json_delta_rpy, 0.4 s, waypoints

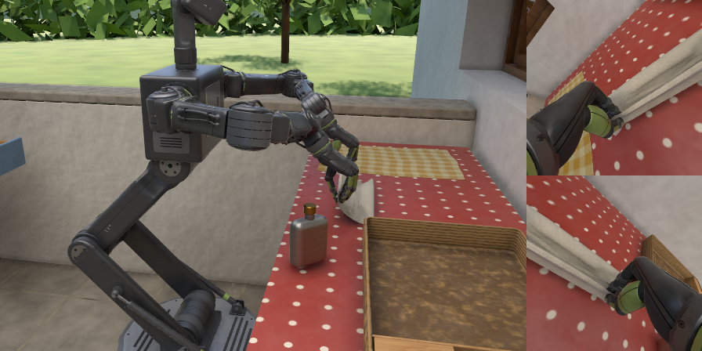R 493 -132 68, 2 -1 -100, 100 -3 2, 0, tips 15 30 123, 20 43 123, 5 43 123, -13 47 122, -28 49 109. L 498 116 67, 2 0 -100, -100 3 -2, 0, tips 16 -31 123, 20 -44 123, 4 -43 123, -12 -47 122, -28 -49 110. Base. Camera 486 -1390 565, -16 93 -33, 99 17 1

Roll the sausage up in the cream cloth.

{"right": {"position": {"x": 43.8, "y": -0.8, "z": 26.8}, "rotation": {"roll": 0.2, "pitch": 2.7, "yaw": 0.0}, "thumb": {"thumb_x": 1.1, "thumb_y": 10.0, "thumb_z": -2.9}, "index": {"index_x": -0.5, "index_y": -5.0, "index_z": -2.2}, "middle": {"middle_x": 0.1, "middle_y": -1.0, "middle_z": 0.1}, "ring": {"ring_x": 0.0, "ring_y": -0.1, "ring_z": 0.0}, "little": {"little_x": 0.0, "little_y": -0.1, "little_z": 0.0}}, "left": {"position": {"x": 44.2, "y": -0.7, "z": 26.2}, "rotation": {"roll": 0.0, "pitch": 2.7, "yaw": 0.1}, "thumb": {"thumb_x": 0.8, "thumb_y": -10.1, "thumb_z": -2.7}, "index": {"index_x": -0.3, "index_y": 5.4, "index_z": -2.2}, "middle": {"middle_x": 0.2, "middle_y": 0.7, "middle_z": -0.4}, "ring": {"ring_x": 0.0, "ring_y": -0.5, "ring_z": 0.0}, "little": {"little_x": 0.1, "little_y": 0.0, "little_z": 0.0}}, "base": {"forward": -0.1, "left": 0.0, "turn_left": 0.0}}
